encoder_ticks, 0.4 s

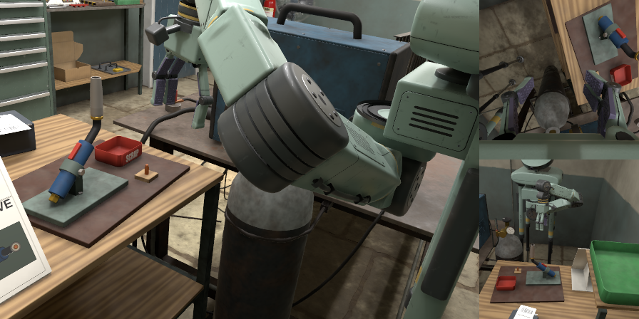R joints -86 112 53 118 58 106 -119, 556 118 258, 11 5 -99, 96 -25 10, 88. Torso joints 612. Camera 126 675 502, 43 -80 -42, -84 -52 12
1067,3317,2649,3385,2712,3260,694,88,612

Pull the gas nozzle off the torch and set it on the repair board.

1206,3300,2659,3290,2876,3249,1109,56,612
